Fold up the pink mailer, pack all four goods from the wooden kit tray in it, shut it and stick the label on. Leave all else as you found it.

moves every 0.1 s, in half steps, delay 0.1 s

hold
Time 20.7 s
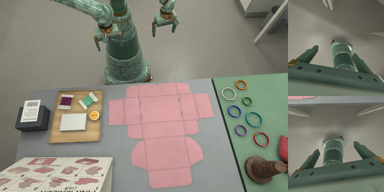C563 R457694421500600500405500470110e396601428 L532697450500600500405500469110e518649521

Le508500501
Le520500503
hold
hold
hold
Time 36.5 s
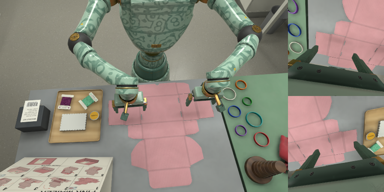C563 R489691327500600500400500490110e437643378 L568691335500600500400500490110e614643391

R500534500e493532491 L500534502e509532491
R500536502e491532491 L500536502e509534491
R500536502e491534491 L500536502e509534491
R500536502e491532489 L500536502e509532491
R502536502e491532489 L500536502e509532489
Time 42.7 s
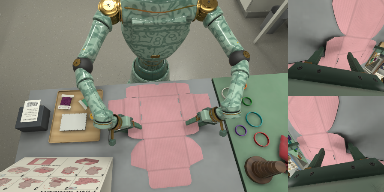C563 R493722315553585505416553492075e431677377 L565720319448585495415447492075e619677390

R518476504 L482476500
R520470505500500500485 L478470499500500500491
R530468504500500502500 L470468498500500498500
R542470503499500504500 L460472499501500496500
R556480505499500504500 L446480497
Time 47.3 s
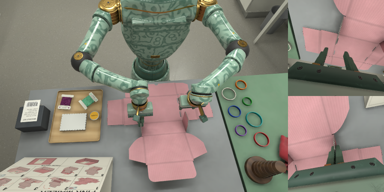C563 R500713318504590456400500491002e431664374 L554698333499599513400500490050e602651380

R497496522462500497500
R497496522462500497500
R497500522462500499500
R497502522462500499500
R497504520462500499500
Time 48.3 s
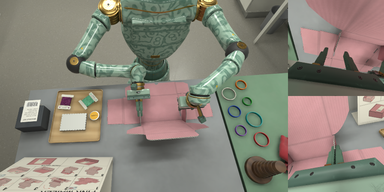C563 R499712329509544411400501490002e422679382 L554704334499599514400500490045e603655380

L499566510
L499560510500500500495
L499546508
L501534506
L499516504
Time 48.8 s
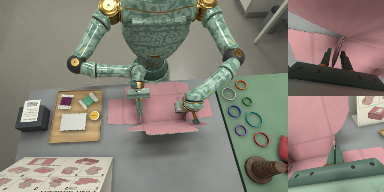C563 R499712329509541409400501490002e422680382 L554720336499599514400500490030e605665381

L500506502
hold
hold
L500498500500500500470
hold
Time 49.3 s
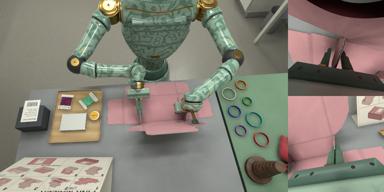C563 R499712329509541409400501490002e422680382 L554723337499599514400500490030e605666381

hold
hold
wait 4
R500500500500500500500
hold
hold
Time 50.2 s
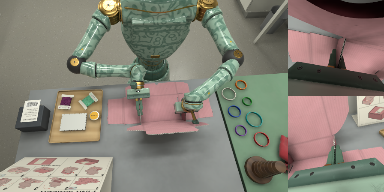C563 R499712330510541409401501490002e422680382 L554723337498599514400500490002e605666381

hold
R500500500500500500538
hold
hold
hold
hold
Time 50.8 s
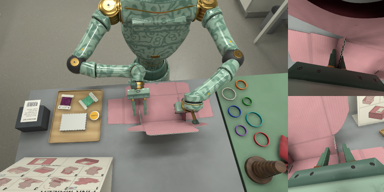C563 R499712330510541410401502490040e422680382 L554723337498599514401500490002e605666381

hold
R499496508500500502500
R496490528503498504500
R494486544507492509503 L500502502492500499500
R498486548510482513500 L501508504478500497500
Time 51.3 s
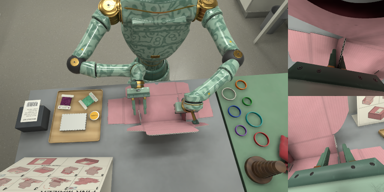C563 R499711333510543410401499488040e420680383 L554723337498599514401500490002e605666381

R503486543514476518500e477462503 L501512506468500496500
R505486541516474520500e482456500 L501514506465502493500
R507486539516474520500e482460500 L499514504467502490500
R509488539516472520500e486462500 L499512504473502489500
R513488540516472518503e492462497 L499512504481502488500
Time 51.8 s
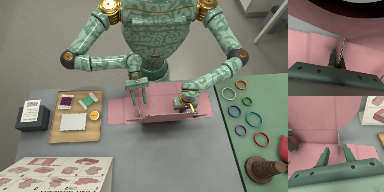C563 R499708344521556420407486466043e416670384 L554725337502599486401501489002e613668385

R515490540516474518500 L501512504
R517492539516474520500 L504514502
R521492537516472520500 L504516502
R523494537516472520500 L504518502
R524494535518474518500
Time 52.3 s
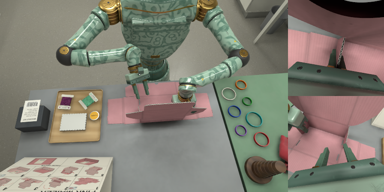C563 R504706355528570434422476442046e417662381 L553726338503598479401501489003e614669385

R524494535518474518503
R526494536516472520500
R526496534516472520500
R526500532516474520500
R526504532516474518500
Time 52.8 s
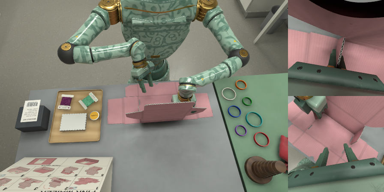C563 R510705364527583451443473422049e424654377 L553726338503598479401501489003e614669385

R528508532516472518500
R528512530516472520503
R527516528516474520500
R527518526516474520500
R527520524516472518500
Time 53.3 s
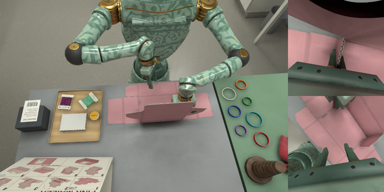C563 R517708372521593469468477408052e436651372 L553726338503598479401501489003e614669385

R527522522516472518500
R525524521516474518500
R525522521516474520500
R525522521516472520500
R526520519514474518503
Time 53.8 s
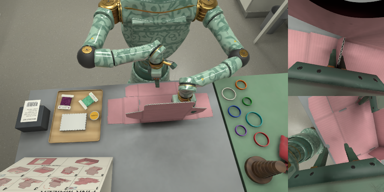C563 R524714378509599487496487401052e450652369 L553726338503598479401501489003e614669385

R526522519512480514500
R522518515507488509500
R511510507503494504500
hold
hold
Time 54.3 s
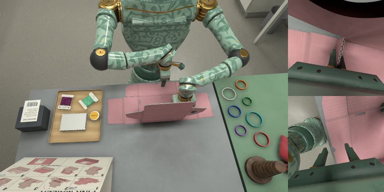C563 R528718382500600495510495401055e458653368 L553726338503598479401501489003e614669385

hold
hold
R502524498500502500500
R504546497
R503552494
R501542492
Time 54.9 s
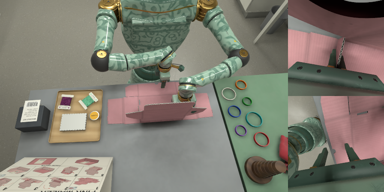C563 R529724382500600495509495401055e459658368 L553726338503598479401501489003e614669385

R499530494
R499518494
R501508490
R500508486
R501508478
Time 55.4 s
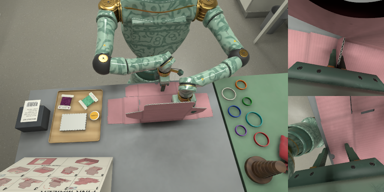C563 R529728381501600495509495401054e459661369 L553726338503598479401501489003e614669385

R501508478
R500508482
R500506486
R500504486
R500500486
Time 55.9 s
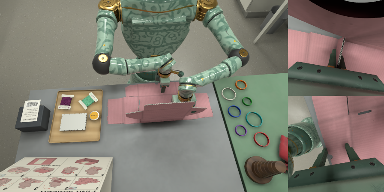C563 R529728379500600496509496401057e458661369 L553726338503598479401501489003e614669385

R500494486
R500492486
R502492488
hold
hold
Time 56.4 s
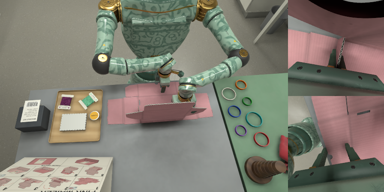C563 R529727379500600496509496401058e458661368 L553726337503598479401501489003e614669385

hold
R502490488
R502480486
R502470482494502499500
R503466478490502499500
R503458474478500497500
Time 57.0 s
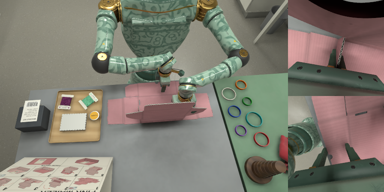C563 R529723378500600495509495401058e458657368 L553726337503598479401501489003e614669385

R502452470466500498500
R503450464458500497500e506456503
R502456466458502497500
R502482488468502498500
R498510516480500497500
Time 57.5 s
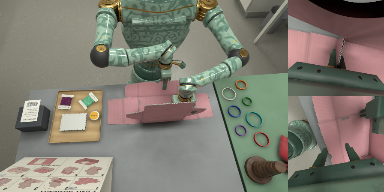C563 R530712373503595468508468405057e460646369 L553726337503598479401501489003e614669385

R488526531490500499500
R473532535
R446538525494500499500
R424542510492500501500
R443528491488500500500
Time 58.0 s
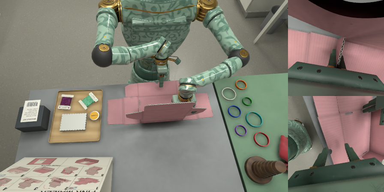C563 R522720380504592461508461408055e456649369 L553726337503598479401501489003e614669385

R479508475484500500500
R500482466484500500500
R503464462488500500500e490482503
R504454456
R505454448
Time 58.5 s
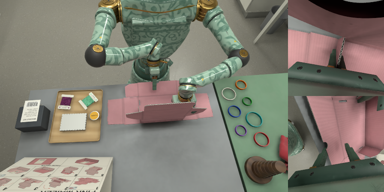C563 R517718373504587451508451413056e452647369 L553726337503598479401501489003e614669385

R506456434508500499500
R506462422516500500500
R505478416512500500500
R506494418
R505512428500500500500
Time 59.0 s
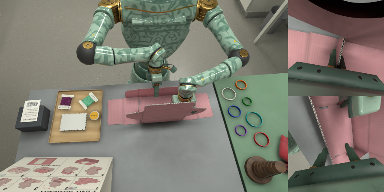C563 R519710356504591458508458410056e445647370 L553726337503598479401501489003e614669385

R504524440
R501528458
R501524474
R502516486
R501510492
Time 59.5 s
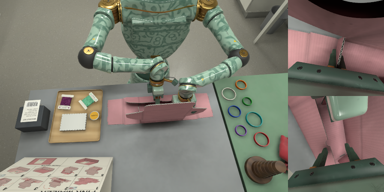C563 R520714345504591459508459409056e446652370 L553726337503598479401501489003e614669385

R499502506504500501500
R499494520510500499500
R497488536522500501500
R496484548532500502500
R498486550538500503500
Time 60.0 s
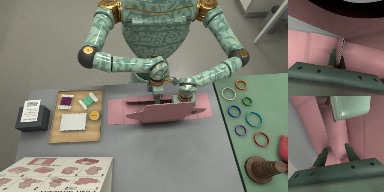C563 R519713349503594467508466406055e446651370 L553726337503598479401501489003e614669385

R498490546538500503500
R499492538530500502500
R498490532520500501500
R492472529510504499500
R486456528504506501500
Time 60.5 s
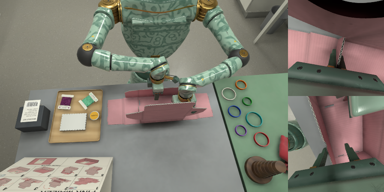C563 R518710360501600494508494401055e445646371 L553726337503598479401501489003e614669385

R488464519502506500500
hold
R500498500
hold
hold
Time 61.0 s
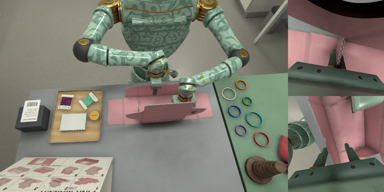C563 R516704363501600495505495400055e444643371 L553726337503598479401501489003e614669385

hold
R476500515
R454500530
R438500542500508500500
R434500546502516500475
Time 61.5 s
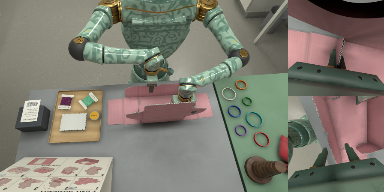C563 R509704368501600495503495400055e436642374 L553726337503598479401501489003e614669385

R434502544502526500500
R435506538504532501460e438502528
R435514532504534501500e438506530
R440524529506534501495
R455540522506534501500
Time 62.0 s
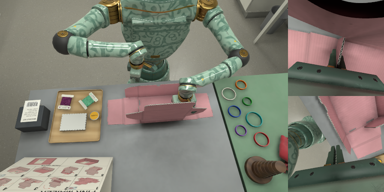C563 R492707378500600497476497403000e420642381 L553726337503598479401501489003e614669385

R472556515504534501500
R485568506504534501500
R493566495504534499500
R489542462502536498500
R481516431500536500500
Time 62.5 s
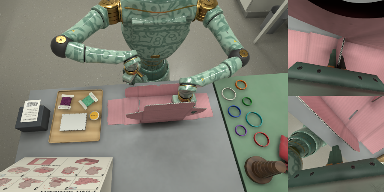C563 R487722377500600500448500415000e416650382 L553726337503598479401501489003e614669385

R475500426500534500500
R477498441500534500500
R487498446498534500500
R497500447498534500500
R511500447500534500500
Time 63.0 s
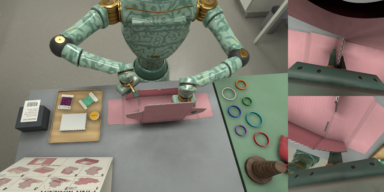C563 R483722360500600500424500435000e416650382 L553726337503598479401501489003e614669385

R523500448500534500500
R534498454500534500500
R545500461498536500500
R556508471498536498500
R565516482500534498500 L491518505503504492500
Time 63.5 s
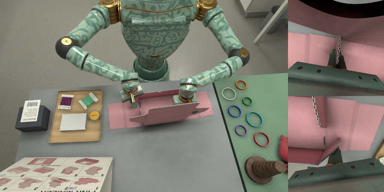C563 R491721350500600499407500462000e426648377 L555726337506598479401503488005e614669385

R562522492502534500500
R552520505500534500500
R548518518500528498500
R545516530500522498500
R537512539500512500500
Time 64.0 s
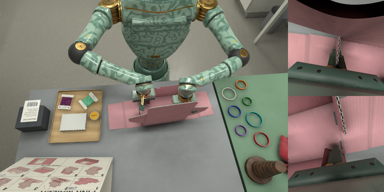C563 R505726353500600500401500488000e438648372 L554726337506598479401503489005e614669385

R527508542
R515504528
R501502506
R481500473
R462500451
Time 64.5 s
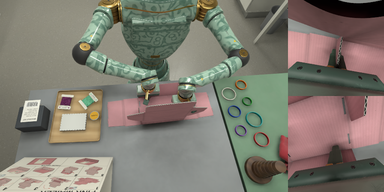C563 R507727356500600500400500490000e440648372 L554726337505598479401502489004e614669385

R446500453
R436498468
R435480488
R443454503
R465424508500502500500
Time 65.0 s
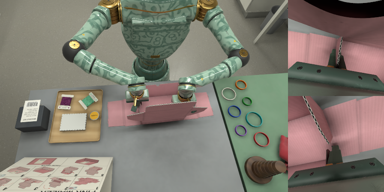C563 R492723350500600500400500490000e428647376 L554726337505598478401502489004e614669385

R481400506500502500538
R481392508
R470398512502500500540
R462424515502498500534
R462452515
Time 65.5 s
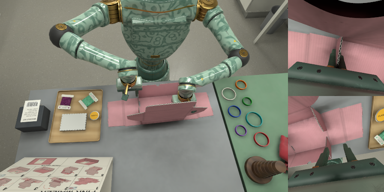C563 R485698353501600499400501491070e420633384 L554726337505598478401502489004e614669385

R474478511
hold
hold
R500500498
hold
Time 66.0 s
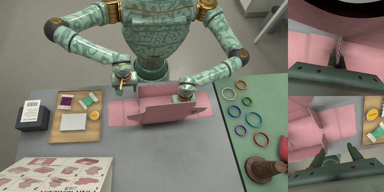C563 R482695354500600500400500490070e417632386 L554726337505598478401502489004e614669385

hold
hold
R514506502488500500494
R528512506476500499488
R535516509468498498500
R535518509466498496494
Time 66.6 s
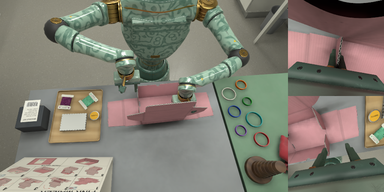C563 R486697355501599486401499490058e418632386 L554726337505598478401502489004e614669385

R535520509466498496500
R531524506468498496496
R526530501468498496500
R521536497468498496500
R515546492474498497500
